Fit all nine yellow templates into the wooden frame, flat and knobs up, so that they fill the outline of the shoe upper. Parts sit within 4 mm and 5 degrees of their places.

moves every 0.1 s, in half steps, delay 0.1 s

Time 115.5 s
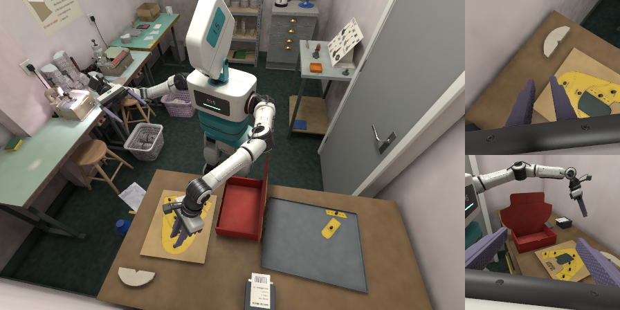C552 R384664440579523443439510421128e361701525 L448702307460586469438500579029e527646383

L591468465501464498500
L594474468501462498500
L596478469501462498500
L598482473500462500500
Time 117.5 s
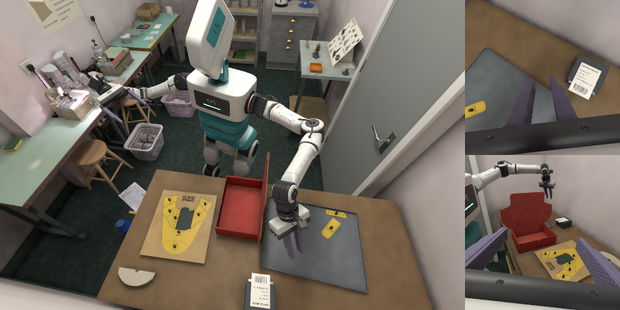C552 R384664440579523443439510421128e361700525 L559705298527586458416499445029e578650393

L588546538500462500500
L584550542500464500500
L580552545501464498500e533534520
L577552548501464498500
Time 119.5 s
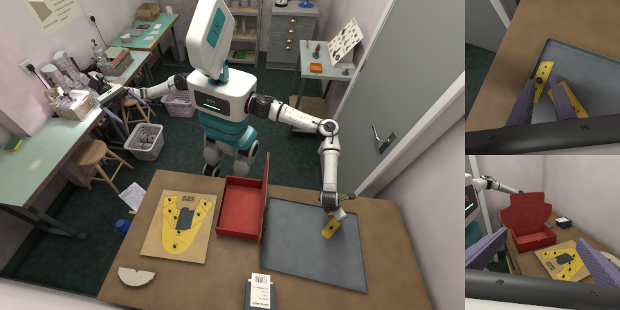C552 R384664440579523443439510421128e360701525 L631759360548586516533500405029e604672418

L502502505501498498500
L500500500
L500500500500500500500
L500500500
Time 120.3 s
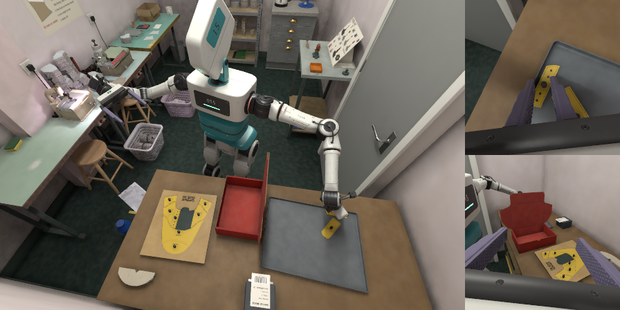C552 R384664440579523443439510421128e360701525 L633760361548586518535500406029e604672418

L508522502
L506520501
L504514502
L500506500
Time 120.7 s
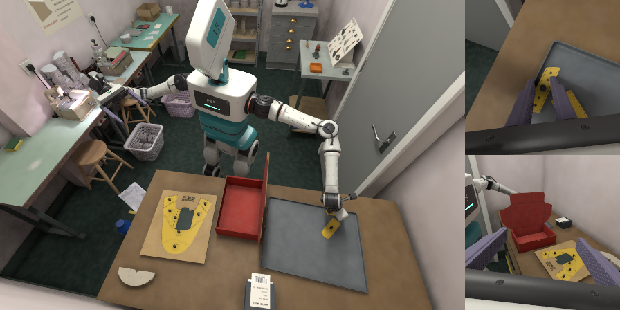C552 R384664440579523443439510421128e360701525 L634765362548586518535500406029e603672416

hold
L500500500500500500471
hold
hold
hold
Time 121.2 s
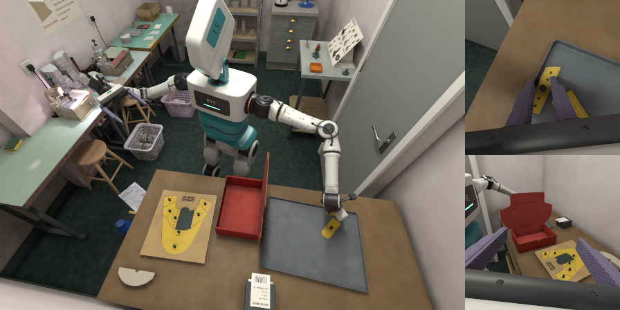C552 R384664440579523443439510421128e360701525 L634765362548586518535500406025e603672416

hold
hold
L500498500
L500486500
L500474500
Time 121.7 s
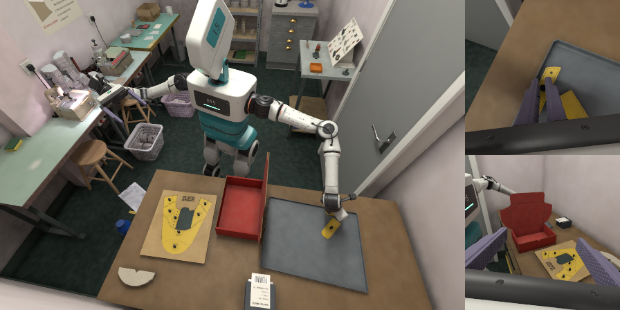C552 R384664440579523443439510421128e360701525 L634764362548586518534500406011e604672417

L500466500
L500464500
L500478500
L502492501
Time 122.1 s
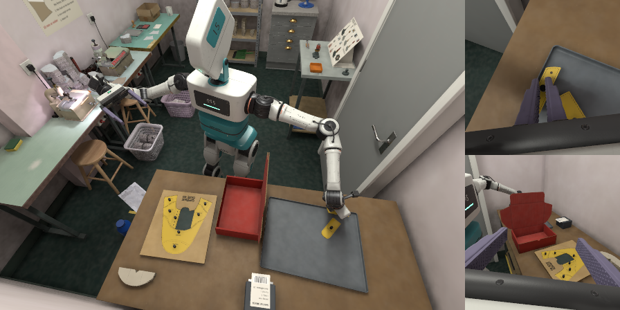C552 R384664440579523443439510421128e360701525 L634758362548586517534500406011e605672420

hold
hold
L482482488500508500500
L462460473500518500500
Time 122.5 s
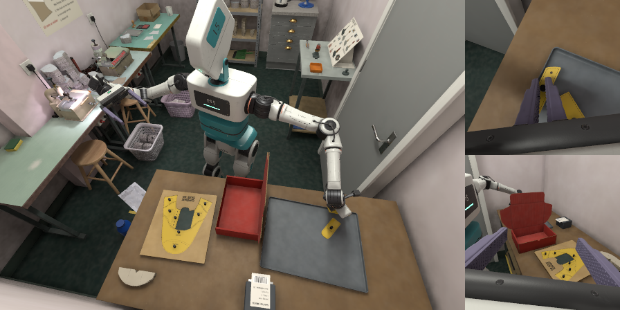C552 R384664440579523443439510421128e360701525 L634756361548586517534500406011e605672420

L447444463500524500500
L439436454501526503500
L435432447501526503500
L433432446500526500500
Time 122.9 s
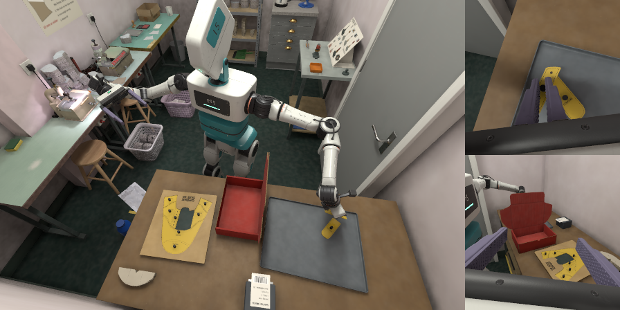C552 R384664440579523443439510421128e360701525 L624745354549587509518500402011e605671420

L433434446500526500500
L433436444502526501500
L433438444501524503500
L431438443499524502500
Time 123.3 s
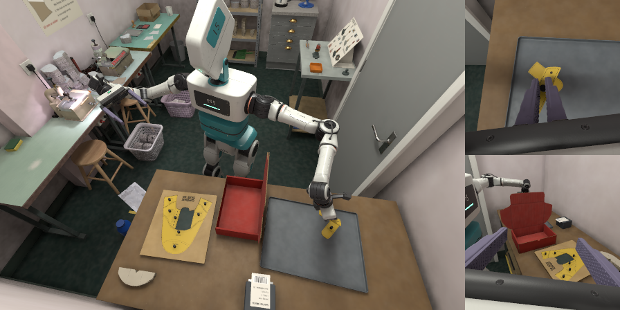C552 R384664440579523443439510421128e360701525 L609730342550587499498500400011e601668413

L431438443500524500500
L428440444500522500500
L426442443500522500500
L427442445500522500500
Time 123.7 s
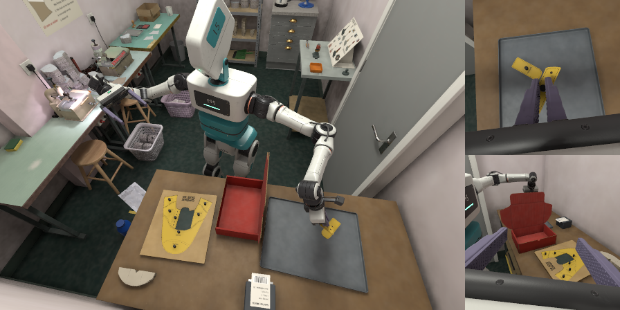C552 R384664440579523443439510421128e360701525 L593717329548587491480500402011e593664403

L424442446497522501500
L422444447497520501500
L418448450500520500500e438464463
L415450450500520500500
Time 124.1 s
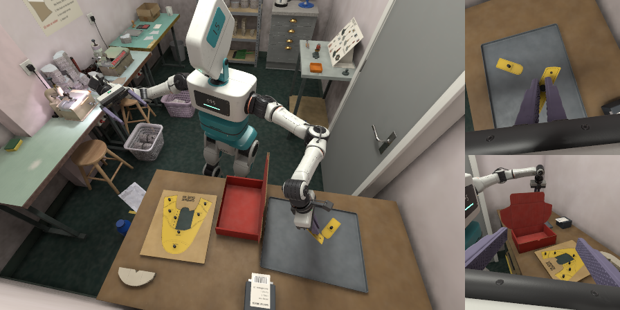C552 R384664440579523443439510421128e360700525 L574703316545588482463500407011e578656391

L413450454498518499500
L410456461498516499500
L404460467498514499500
L400466471498514499500
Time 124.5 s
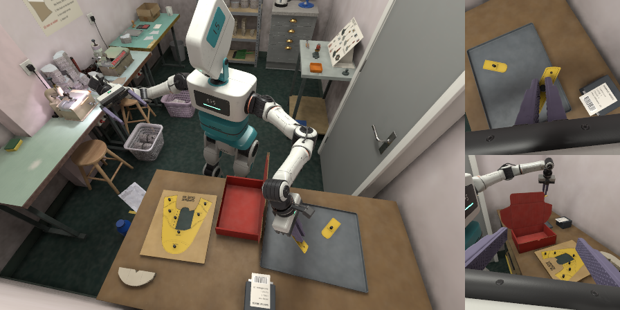C552 R384664440579523442439510421128e361700525 L556693308543588477452500412011e565651386

L397476481498510499500
L395486489498508499500
L394498500498506499500
L393508509498504499500
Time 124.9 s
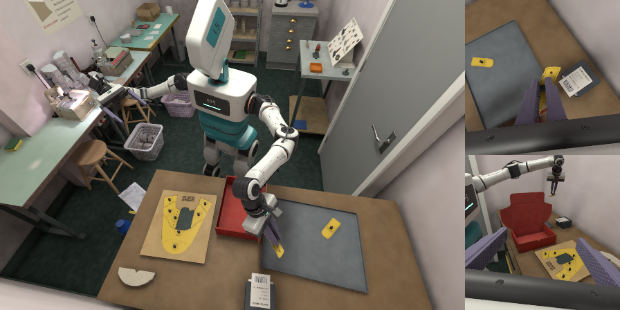C552 R384664440579523443439510421128e361700525 L533688303541587473445500416011e546647382

L396520517
L399530523500502500500
L404540528
L406546532500502500500
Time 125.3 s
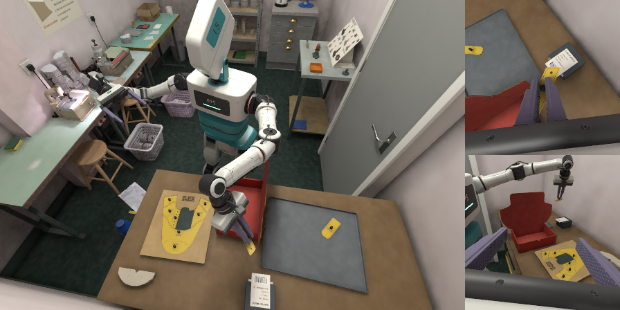C552 R384664440579523443439510421128e361700525 L510692307541587472443500418011e531649381

L410552533500504500500
L415558536500506500500
L418562538500506500500
L420564539500508500500
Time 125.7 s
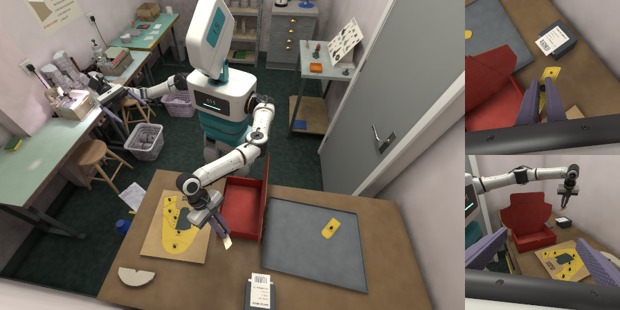C552 R384664440579523443439510421128e361700525 L490703315541586470441500419011e521654382

L424566541500510500500
L428568541500512500500
L430570542500514500500
L431572545500516500500
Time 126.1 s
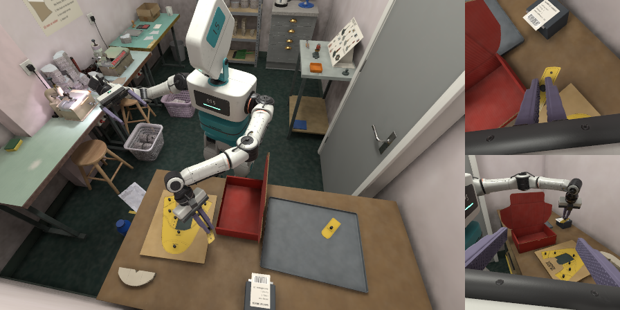C552 R384664440579523443439510421128e361700525 L473718324539586467435500424011e512661383

L434574547499520502500
L438574549501520503500
L440574549502522501500
L441576552500524500500
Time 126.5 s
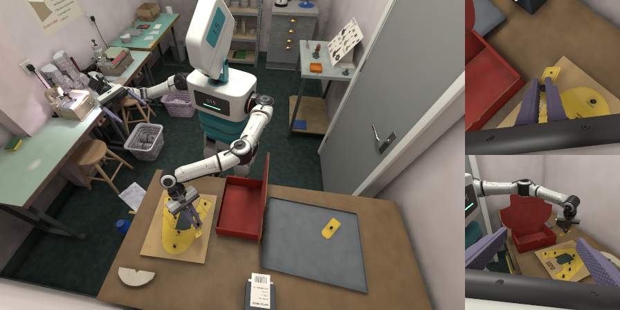C552 R384664440579523443439510421128e361700525 L457736336533586461424500435011e505671385

L444576554500526500500
L449572554500526500500
L459558546502524501500
L472544535502518501500
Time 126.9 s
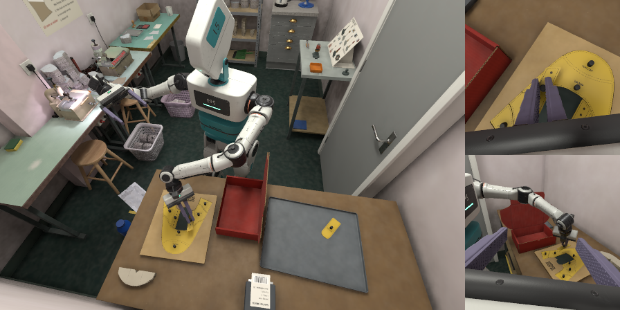C552 R384664440579523443439510421128e361700525 L445753348525586455413500451011e500678388

L486534518
L495528504
L498520499
L500514500
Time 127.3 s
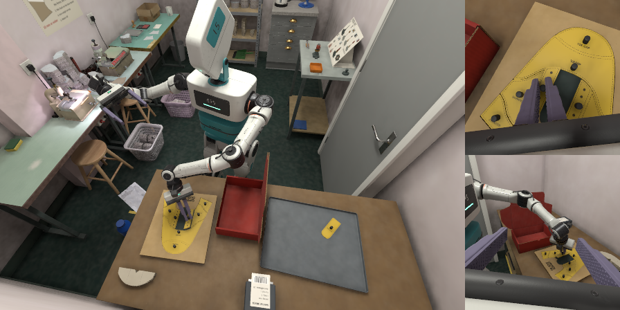C552 R384664440579523443439510421128e361700525 L442759351523586454410500456011e499681389

hold
hold
hold
L500502500500502500500
